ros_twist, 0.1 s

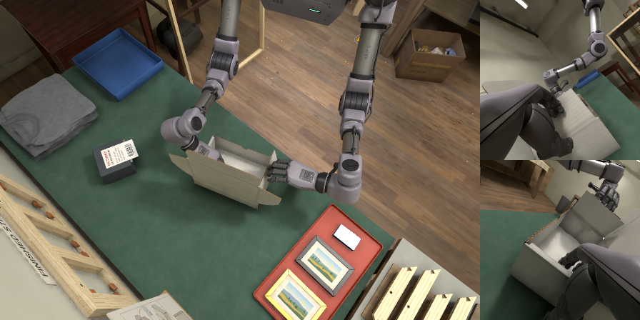R 548 -130 17, 2 1 -100, 3 100 1, 96, tips 15 -8 123, 25 101 126, 5 105 126, -16 106 122, -40 102 103. L 539 124 123, -2 -57 -82, 3 82 -57, 46, tips 15 -19 124, 23 -79 125, 5 -80 125, -14 -82 122, -35 -82 109. Base. Camera 965 110 1047, -41 -13 -90, -35 94 3

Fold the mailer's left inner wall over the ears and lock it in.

right_twist: {linear: {x: 0.000, y: 0.000, z: 0.000}, angular: {x: 0.00, y: 0.00, z: 0.00}}
right_gripper: {position: 0.081}
right_thumb: {thumb_x: 0.000, thumb_y: 0.000, thumb_z: 0.000}
right_index: {index_x: 0.000, index_y: 0.000, index_z: 0.000}
right_middle: {middle_x: 0.000, middle_y: 0.019, middle_z: -0.001}
right_ring: {ring_x: 0.000, ring_y: 0.000, ring_z: 0.000}
right_little: {little_x: 0.000, little_y: 0.000, little_z: 0.000}
left_twist: {linear: {x: -0.007, y: -0.099, z: -0.064}, angular: {x: 0.28, y: 0.04, z: 0.06}}
left_gripper: {position: 0.055}
left_thumb: {thumb_x: 0.000, thumb_y: 0.000, thumb_z: 0.000}
left_index: {index_x: 0.000, index_y: 0.000, index_z: 0.000}
left_middle: {middle_x: 0.000, middle_y: 0.000, middle_z: 0.000}
left_ring: {ring_x: 0.000, ring_y: 0.000, ring_z: 0.000}
left_little: {little_x: 0.000, little_y: 0.000, little_z: 0.000}
cmd_vel: {linear: {x: 0.000, y: 0.000}, angular: {z: 0.00}}
